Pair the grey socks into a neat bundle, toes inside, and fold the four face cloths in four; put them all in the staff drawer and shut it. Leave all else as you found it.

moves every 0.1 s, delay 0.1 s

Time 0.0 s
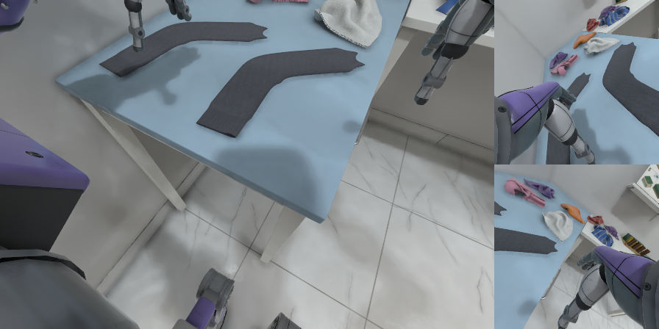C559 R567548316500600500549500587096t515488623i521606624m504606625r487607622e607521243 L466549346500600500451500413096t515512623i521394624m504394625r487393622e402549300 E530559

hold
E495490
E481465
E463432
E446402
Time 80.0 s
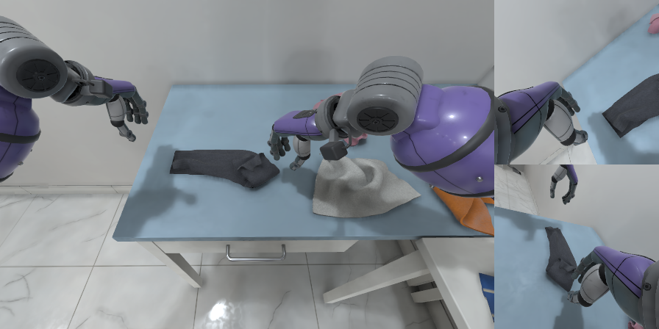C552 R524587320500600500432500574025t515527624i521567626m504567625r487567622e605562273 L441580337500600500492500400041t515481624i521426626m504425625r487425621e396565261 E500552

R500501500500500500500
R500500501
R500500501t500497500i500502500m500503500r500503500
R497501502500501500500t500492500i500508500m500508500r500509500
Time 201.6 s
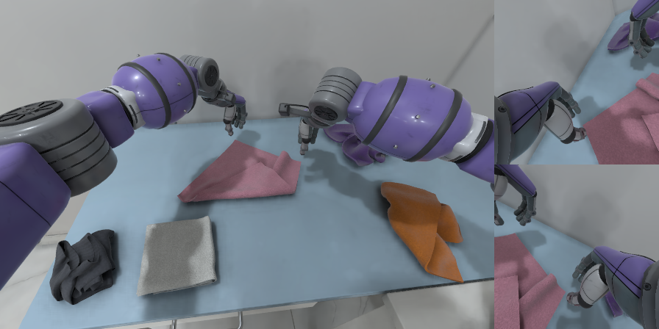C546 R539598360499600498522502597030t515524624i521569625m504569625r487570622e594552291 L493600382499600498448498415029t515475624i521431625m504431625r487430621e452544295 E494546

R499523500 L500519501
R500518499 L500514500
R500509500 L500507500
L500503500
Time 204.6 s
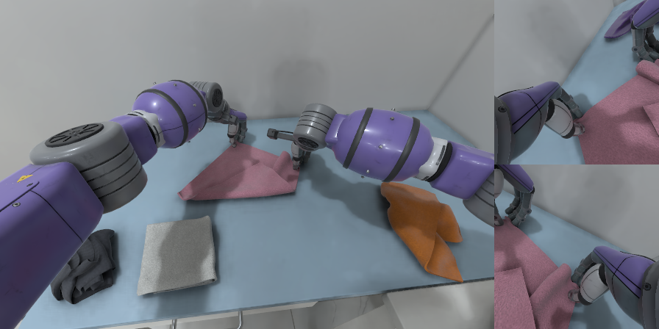C546 R538611359499600498527502596014t515530625i521561625m504559625r487557622e593557291 L493611382499600499448498415011t515467625i521440626m504441625r487438621e456550295 E494546

Rt500506500i500495500m500495500r500495500 Lt500493499i500507499m500505500r500504500
Rt500506500i500495500m500495500r500495500 Lt500498499i500507499m500505500r500505500
Rt501507500i500494500m500495500r500495500 Li500507500m500505500r500505500
Rt501508500i500494500m500495500r500495500 Lm500505500r500505500
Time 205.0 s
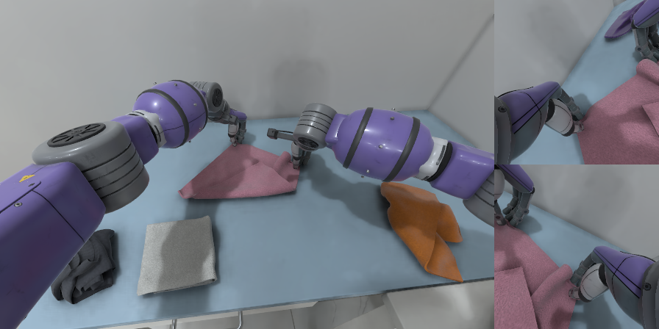C546 R538611359499600498527502596005t514534625i521555626m504553626r487551622e593557291 L493611383499600499448499415003t514464625i521446626m504447626r487444621e457550295 E494546

Rt501503499i500493499m500494500r500496500 L500504500i500507499m500506500r500505500
Ri500492498 Lt501496499i499504499m500502499r500507500
Rt501517495i499492497m501496498 Lt503483495i499511496m501505497r500506500
R500503500t503529490i499487494m501494496 Lt504471488i498516493m501508495
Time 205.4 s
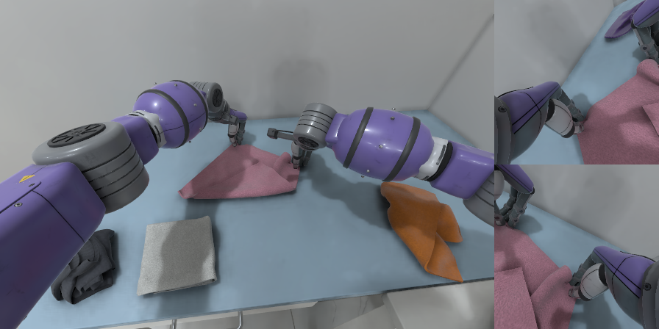C546 R538611359499600498527502596000t515535625i521550626m504548626r487547622e593557291 L493611382499600499448499415000t514465624i521450626m504450626r487451622e456550295 E494546

Rt505539483i498482491m501491494 Lt505465484i498519490m501510494
Rt504535483 L500503500i498519491
hold
R500503500t506525486i498484492
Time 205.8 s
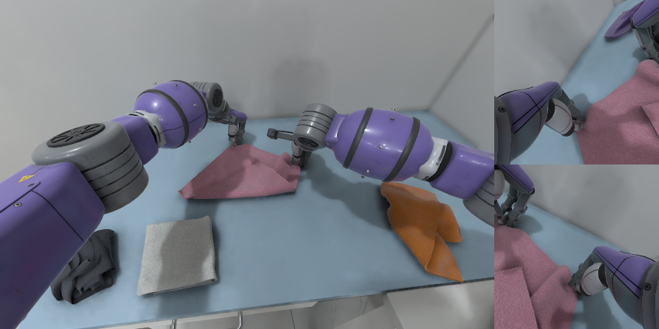C546 R538611359499600499527502596000t512549622i521548624m502547624r487547622e593557291 L493611382499600499448499415000t513461624i520450626m505451625r487453621e456550295 E494546

hold
hold
L499504500
hold
R500504500
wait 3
R501500500 L499500500500501500500
R501497500500501499500 L498497500
R501492499502501499500 L498492500501501499500
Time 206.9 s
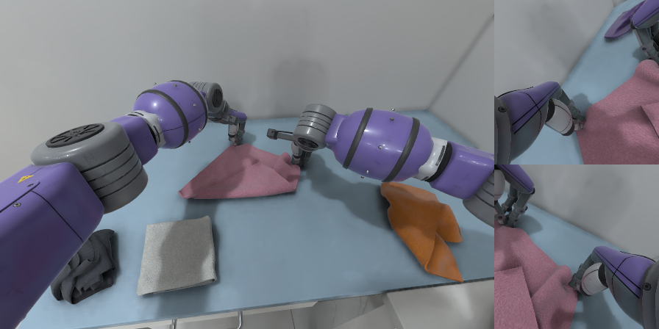C546 R538610359499600499527502596000t512549622i521548625m502547624r487547622e593557291 L493611382499600499447499415000t513461624i520450626m505451625r487453621e455550294 E494546

R501486499503501499500 L498486499502501498500
R502482499503502499500i498483492 L497481499503501498500
R501481499503501499500 L497480499503502498500
R501482499503501499500 L497483499502502498500
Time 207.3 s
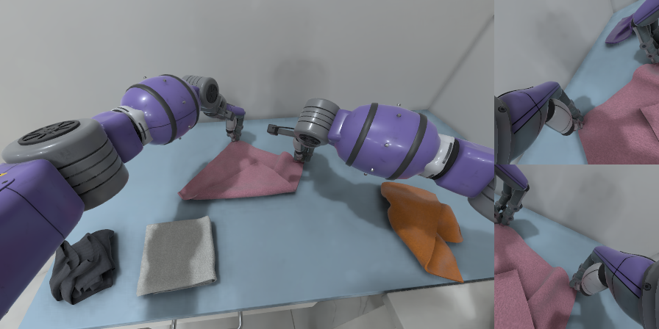C546 R539604359501600503529497596000t513550622i521548625m502547624r487547622e594555290 L492604382501600502446503416000t513460624i520450625m505452624r487453621e447548294 E494546

R501484499502501499500t506524487 L497485499502501498500
R501489499501501499500m503491496 L498488500
R501492499501501499500t502493503i499503501m502503501r500504500 L498491500501501499500
hold
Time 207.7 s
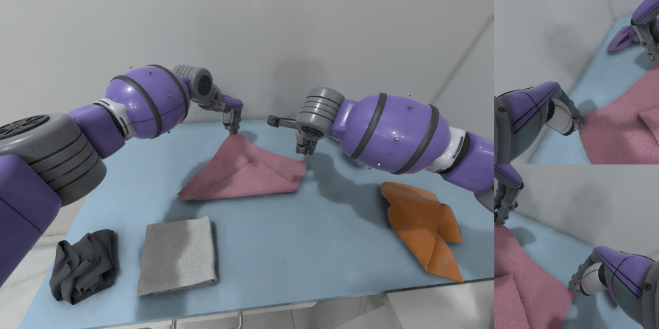C546 R540598358502600506530494595000t514550622i522548625m505548625r487547622e595553291 L491598382503600505445506417000t513460624i520450626m505452624r487453621e442546294 E494546

Rt501496502i499501500
Rt501503498i499495498m499500499
Rt501499499i500496499m499501500
Rt500495500i500499500m499502501
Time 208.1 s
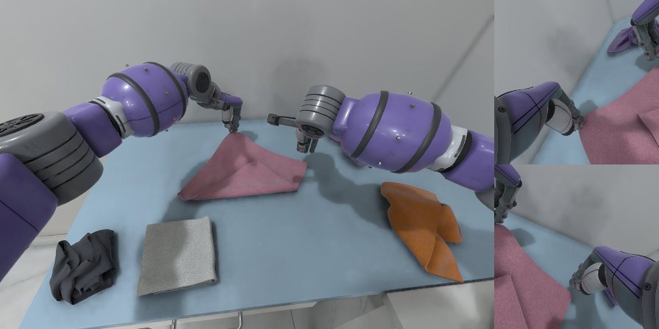C546 R540598358503600506531493595000t513549622i522551626m504549625r487551622e595553291 L491598382504600505444507417000t513460624i520450626m505452624r487453621e442546294 E494546

Rt500496500i500499500
L500500500
Rt500496500i501501500m499503501r500501500
R500502500t499487502i501509502m499510502r500508501
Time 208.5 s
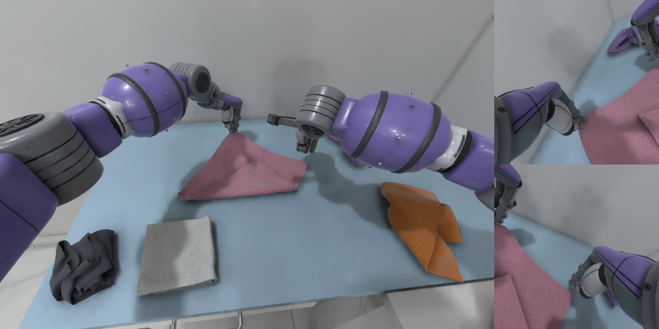C546 R540598358503600506531494595000t513548621i523550626m503548625r487551622e595553291 L491598382504600505444506417000t513460624i520450626m505452624r487453621e442546294 E494546

R501505500499501501500t499475502i503519503m498522504r500514501
R501508500498502501500t499471502i502524503m498521503r500518500
R501510499498502501500t500481500i501520501m500516500r501512499
R502512499498502501500t501492500i500514499m502508498r500509499e500501500
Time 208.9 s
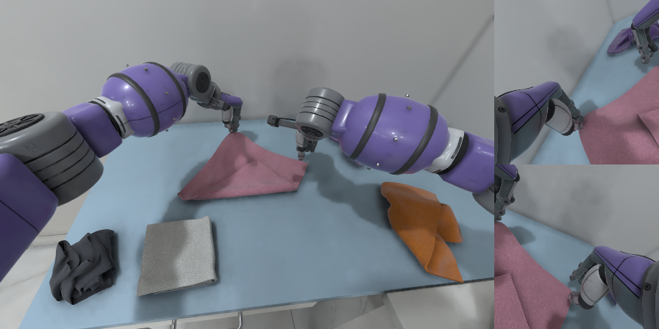C546 R540601358502600504533496594035t512520623i524569629m501571628r487569622e595555290 L491598382504600505444506417000t513460624i520450626m505452624r487453621e442546294 E494546

R503513499498503501500i498506498m500504499r500505500
R503511499498503501500t501500501i498502498m501501499
R501509499t501501501
R501507499499501501500i499499499
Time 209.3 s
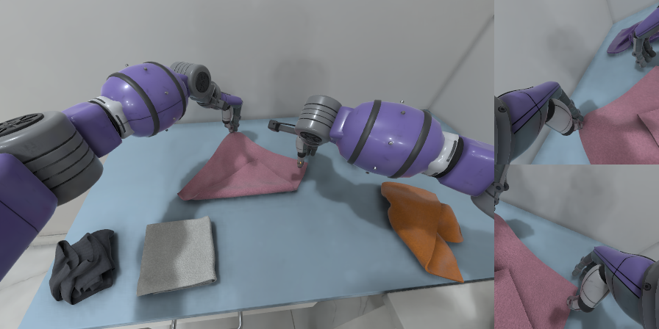C546 R541605358500600501536499593041t513519624i522575627m503574626r487573622e594555290 L491597382504600505444507417000t513460624i520450626m505452624r487453621e442546294 E494546

R501505500
Rt501501500
Ri499499499m501499499
hold
Rt501501501
R500501500
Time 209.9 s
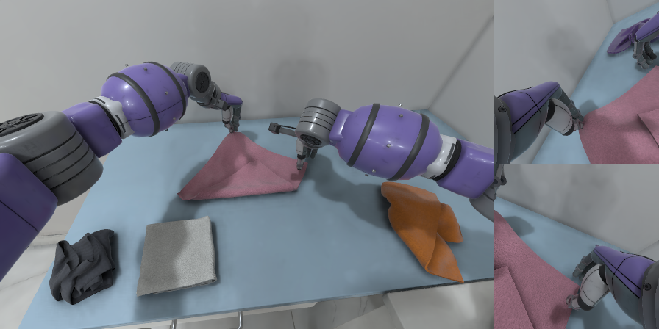C546 R541607357500600500536500593038t515520624i521573625m504573625r487573622e594556290 L491597382504600505444507417000t513460624i520450626m505452624r487453621e442546294 E494546

R500503499
R500505499
R500505499
R500505500
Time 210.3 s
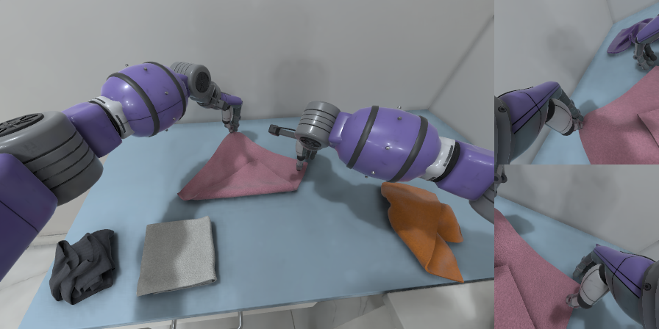C546 R541608357500600501536500593038t515521625i521573625m504573625r487573622e594557290 L491597382504600505444506417000t513460624i520450626m505452624r487453621e442546294 E494546

R500505500
R500505500
R500505499
R499505500
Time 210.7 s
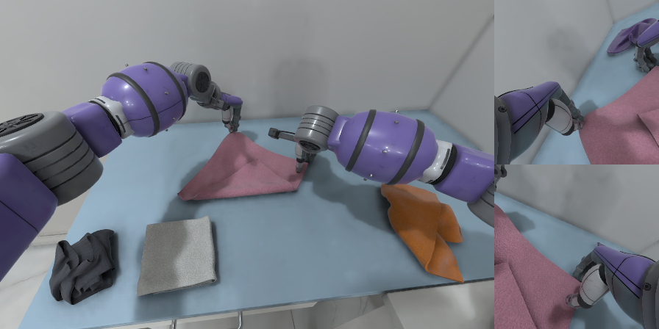C546 R541610357500600500536500593037t515521625i521573625m504573625r487573622e594558289 L491597382504600505444506417000t513460624i520450626m505452624r487453621e442546294 E494546

R500505500
R500500500
hold
Rt500499499
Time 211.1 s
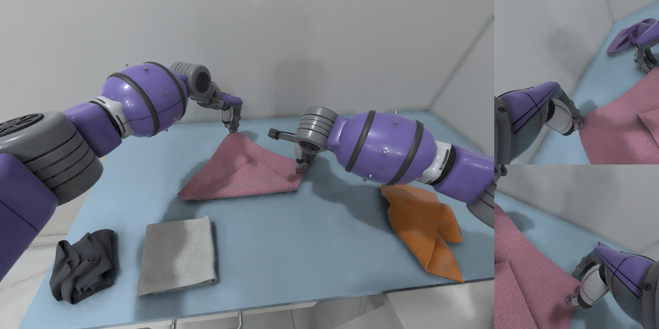C546 R541610357499600500536500593037t515521625i521573625m504573625r487573622e594558289 L491598382504600505444506417000t513460624i520450626m505452624r487453621e442546294 E494546

hold
hold
hold
Rt500502500i500496500m500497500r500495500
R500501500t500504501i500495500m500496500r500494500
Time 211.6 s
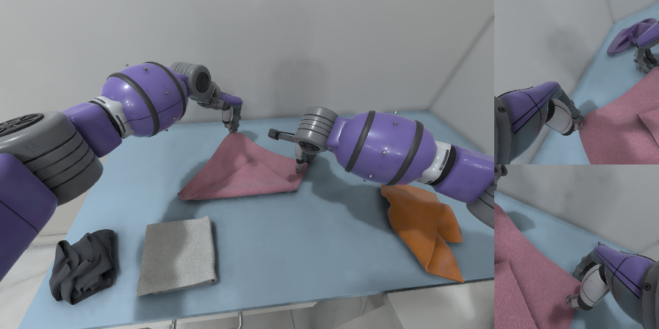C546 R541610357500600500536500593037t515521624i521572625m504573625r487572622e594558289 L491597382504600505444506417000t513460624i520450626m505452624r487453621e442546294 E494546

R500502500i500495500m500496500r500494500
R500503500t500504500i500495500m500496500r500494500
R500504500t500505500i500495500m500496500r500494500
Rt501505500i500495500m500496500r500494500
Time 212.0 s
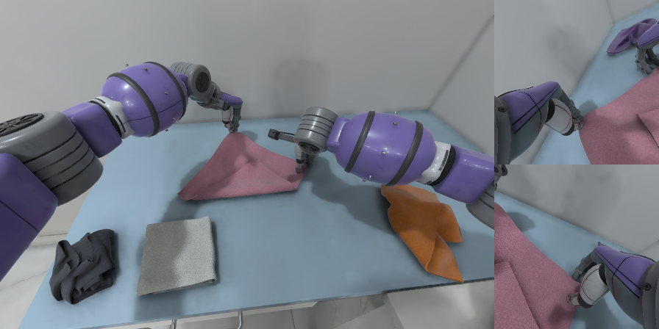C546 R541611357499600500536500593028t514523624i521565625m504567625r487564622e594558290 L491597382504600505444507417000t513460624i520450626m505452624r487453621e442546294 E494546

Rt501505500i500495500m500496500r500494500
Rt501506500i500495500m500496500r500494500
Rt501506500i500495500m500496500r500494500
Rt501507500i500495500m500496500r500494500
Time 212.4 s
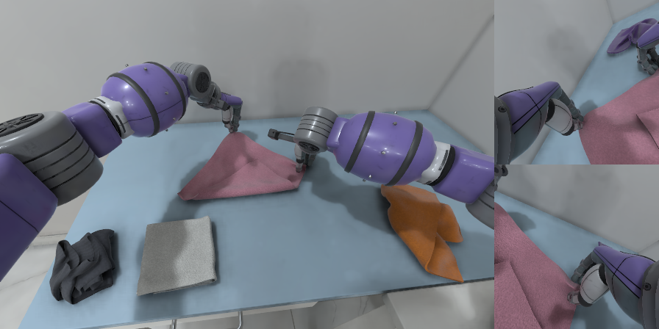C546 R541610357499600500536500593019t514527625i521559626m504562625r487557622e594558290 L491597382504600505444507417000t513460624i520450626m505452624r487453621e442546294 E494546

R501503500t501507500i500494500m500496501r500494499
Rt500507500i500494500m500496501r500494499
Rt500507499i500494499m500495500r500494500
Rt500508499i500493499m500494499
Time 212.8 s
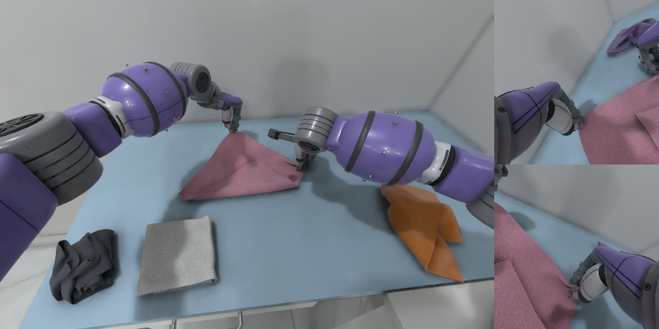C546 R541610357499600500536500593008t515533625i521553626m504557626r487549622e594558290 L491597382504600505444507417000t513460624i520450626m505452624r487453621e442546294 E494546

Rt500508499m500494499
Rt500502500i500494499m500494500
Rt500502499m500495500
Ri500497499m500494499
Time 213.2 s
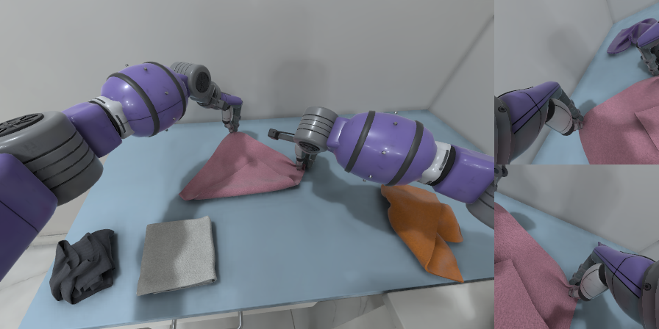C546 R541610357499600501536500593003t515533625i522551626m504552626r487547622e594558289 L491597382504600505444507417000t513460624i520450626m505452624r487453621e442546294 E494546

Rt501514497i499493498m500497498
Rt502526491i498486494m501494496
Rt504537484i497480491m501492494
Rt504538482i497479490m501489494
R500504500
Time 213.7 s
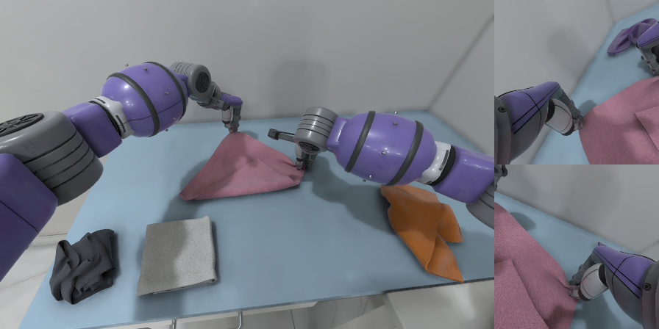C546 R541610357499600501536500593001t515535625i521550626m503551626r487547622e594558289 L491597382504600505444507417000t513460624i520450626m505452624r487453621e442546294 E494546

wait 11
R501501500
R501497500500500499500
R501492500501499499500
R500487500502498499500
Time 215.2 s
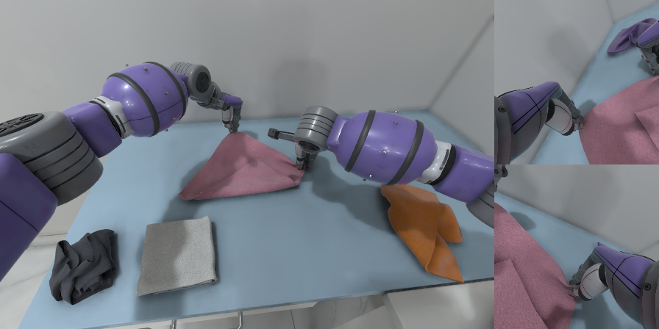C546 R541609357500600501536499593000t515535625i521550626m503551626r487547622e594557289 L491598382504600505444506417000t513460624i520450626m505452624r487453621e442546294 E494546

R501483501502497499500
R501481501502497499500
R501482500502498499500
R500485500502498499500
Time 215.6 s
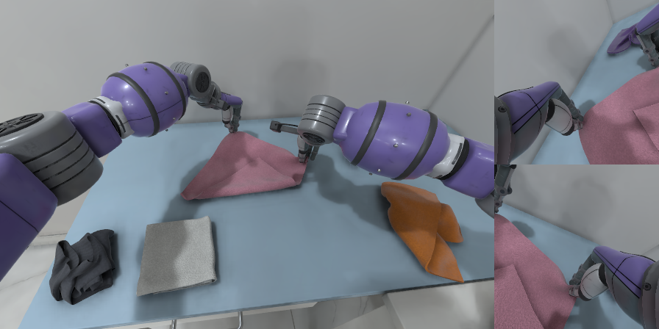C546 R541601357502600504532495595000t515535625i521550626m503551626r487547622e596555289 L491597382504600505444507417000t513460624i520450626m505452624r487453621e442546294 E494546

R500489500
R500492500501499499500
hold
hold
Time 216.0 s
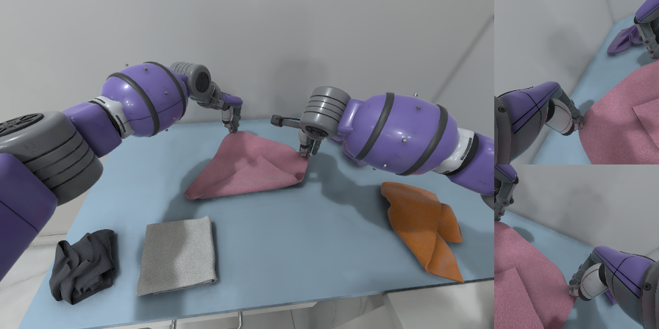C546 R541598357503600506531493595000t515535625i521550626m503551626r487547622e596553289 L491597382504600505444507417000t513460624i520450626m505452624r487453621e442546294 E494546

hold
R500496500500499500500 L500496499
R500490500501499500500 L499490499501499499500
R500483500502498500500 L497484498503497499500
R500479501503497499500e505489500 L496479497503497498500
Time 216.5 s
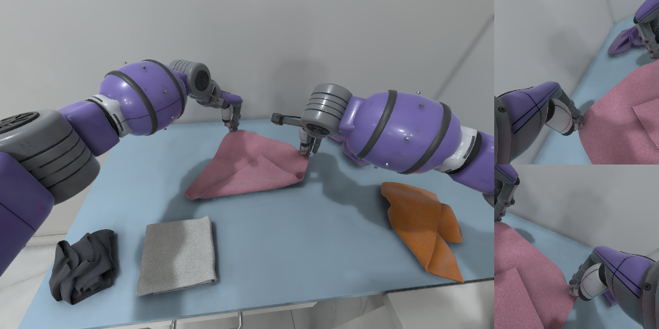C546 R541595357503600507529492595000t515535625i521550626m503551626r487547622e597552289 L491595381505600506445508417000t513460624i520450626m505452624r487453621e438544293 E494546

R499475501504497499500e504487501 L495475496503497498500
R498473501504496499500 L493472496504496498500
R497472502504496499500 L492472495504496498500
R496472503504496499500 L492471495504496497500
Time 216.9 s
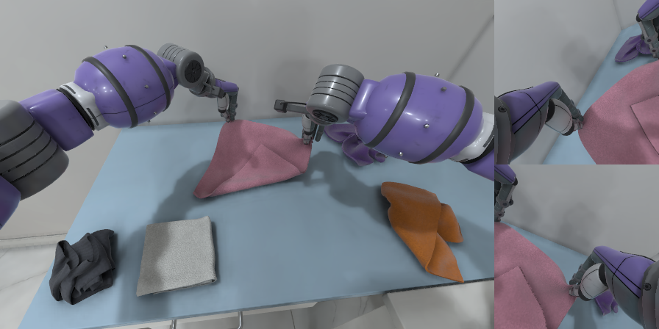C546 R541584358503599513524486596000t515536625i521551626m503551626r487547622e599547290 L488584380507599513450514414000t513460624i520450625m505452624r487453621e430540291 E494546

R496472503505496499500t504536483 L491472495503496497500
R496473503505495499500 L491473495503496498500
R496473503504494499500 L490473494504495498500e483486493
R495473504505494500500 L489473494505493498500
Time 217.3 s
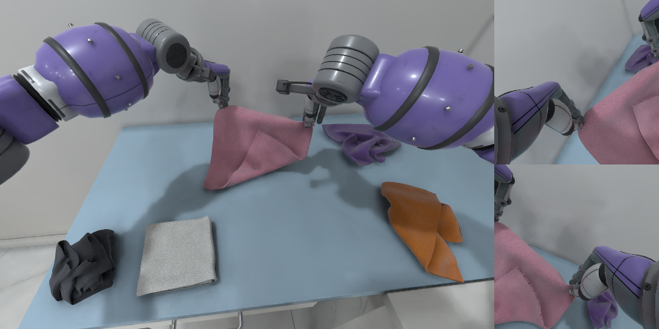C546 R539572360504598520517479596000t515536625i521551626m503551626r487547622e599543290 L485572378509598519457521412000t513460624i520450625m505452624r487453621e422535289 E494546

R493473506505493500500 L488473494505492498500
R492474508505492500500 L487474493504492499500
R491474508505492500500e500489502 L485474493504493499500
R490473509506492500500 L484474493505493498500
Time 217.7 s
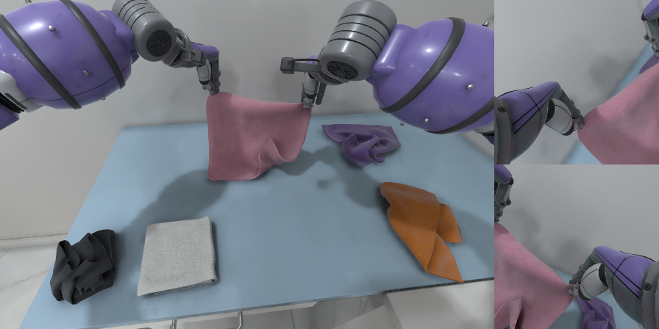C546 R536560363501596528507472596000t515536625i521551626m503552626r487547622e599539291 L479560375509596527467528410000t513460624i520450625m505452624r487453621e416532285 E494546

R488475509505493500500 L483475493505493498500
R487477509505493500500 L483477493504492499500
R486478510506492500500 L482478493504492499500
R485480509506491500500 L482479492505492499500e486491489
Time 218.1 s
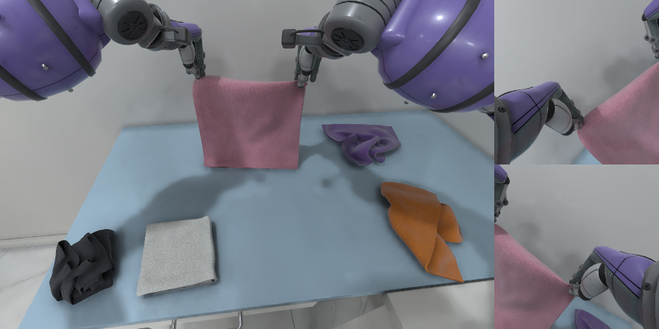C546 R531549367498594535496465594000t516536625i521551626m503551626r487547622e596536293 L472549372508594535478535409000t513459624i521451625m505451625r487453621e410529281 E494546

R482482509505491500500 L480482491505491499500
R480483508505491501500 L479484490505491499500
R480486508505492501500 L479486491505492499500
R482489507505493501500 L482489492504493500500
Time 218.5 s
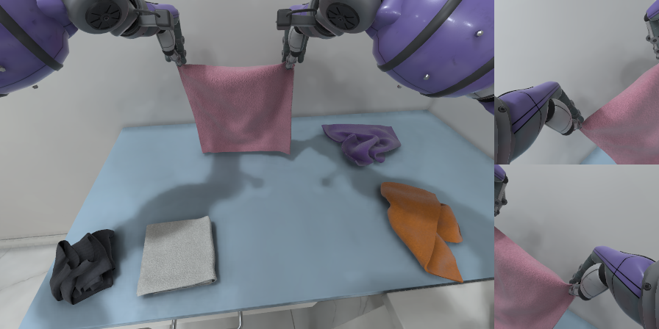C546 R522542371492591541484458589000t516536625i521551626m503551626r487547622e592535296 L463541369504590543491543410000t512459623i520453625m505451625r487453621e403527276 E494546

R486492505504495501500 L486492493503495500500
R489495503503496501500 L490495495502496500500
R494497502 L495498498
hold
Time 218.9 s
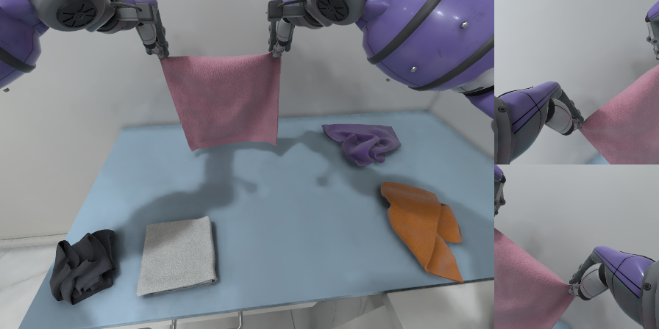C546 R516538373488588545478453586000t516537625i521552626m503551626r487547622e590535297 L457538366501588547497547412000t512459623i520453625m505451625r487453621e401527273 E494546

hold
hold
hold
hold
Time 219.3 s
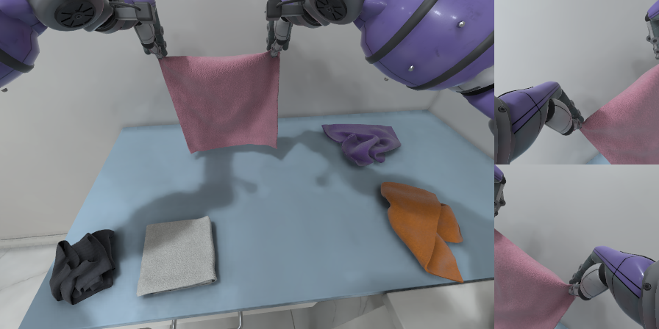C546 R516538373488588545478453586000t516537625i521552626m503551626r487547622e590535297 L457538366501588547497547412000t512459623i520453625m505451625r487453621e401527273 E494546

hold
hold
hold
hold
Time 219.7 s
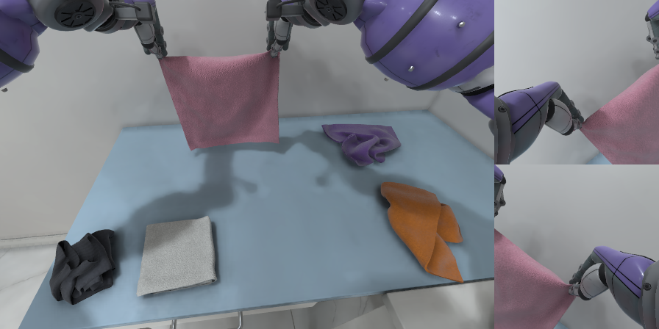C546 R516538373488588545478453586000t516537625i521552626m503551626r487547622e590535297 L457538366501588547497547412000t512459623i520453625m505451625r487453621e401527273 E494546

R500501500
R501504502499500500500 L499502502
R501507504498500499500e499498501 L499505504499500500500
R500511505498500499500e499499501 L498508506498500500500
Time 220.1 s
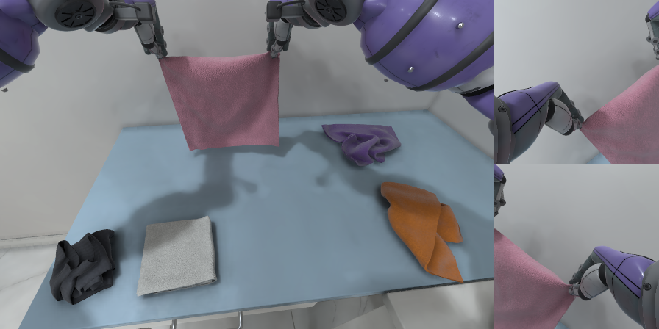C546 R516539374488589544478454586000t516537625i521552626m503551626r487547622e590535297 L457539367501588547497547412000t512459623i520453625m505451625r487453621e401527274 E494546

R500513505498500499500 L498509505497500500500
R501515503497500499500 L499511503497500500500e501500501
R501516499497500499500 L500513499497500500500e500500500
R501514492497500499500 L500512492497500500500
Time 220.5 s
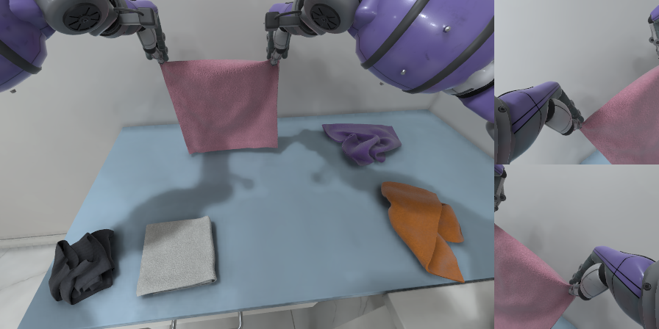C546 R517545375490591541478458588000t516536625i521552626m503551626r487547622e590536297 L456543368501590543497543410000t512459623i520453625m505451625r487453621e402527274 E494546

R502513485497500500500 L501512485497500500500
R502512480497500500500 L502512481497500500500
R503510479497500499500 L502511479497500500500
R502511480497500499500 L502512480497500500500
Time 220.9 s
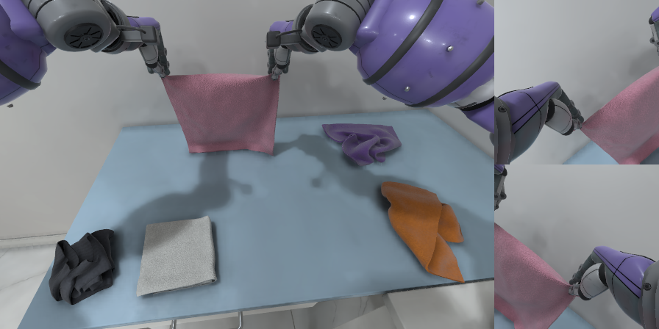C546 R517551368490592537477462589000t516536625i521551626m503551626r487547622e593538295 L457548362501592539497539408000t512459623i520453625m505451625r487453621e399529271 E494546

R502511481497500499500 L501512481496500500500
R502511482497500499500 L502511482496500501500
R502511483496500499500 L502510482496500501500
R502511483496499499500 L502511483497500500500e495499494
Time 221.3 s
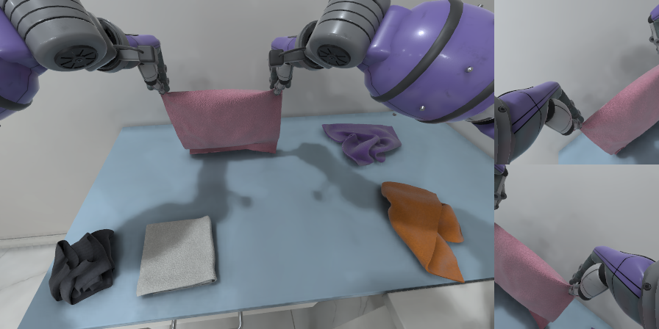C546 R519556360492594533477466591000t516536625i521551626m503551626r487547622e596540293 L458553353501594534497534406000t512459623i520453625m505451625r487453621e396531269 E494546

R502511483497499499500 L501511483497500500500
R502511483497500499500 L501511483497500500500
R501512483497500499500e505500496 L502512483496500500500
R501512484497500499500 L502513484496500500500
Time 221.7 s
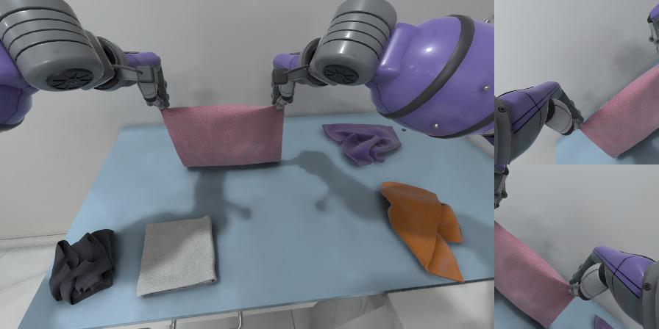C546 R519561352493595529476470592000t516536625i521551626m503551626r487547622e599541291 L459558345501595530497530405000t512459623i520453625m505451625r487453621e394531266 E494546

R502512484497500500500 L502513484497500500500
R502513484497500500500 L501513484497500500500
R502514484497500499500 L501513484497500500500
R502514484497500499500 L502514485497500500500
